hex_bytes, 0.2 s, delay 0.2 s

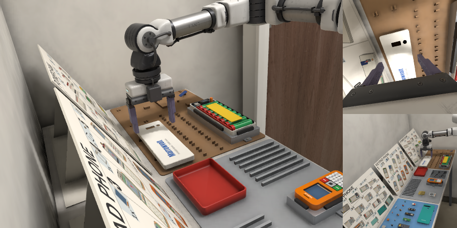R -81 351 699, 0 100 0, 91 0 41, 92. Base. Camera 405, -4 43 90, 99 10 0

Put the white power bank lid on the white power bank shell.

7D27FF7FF800800800298800800800
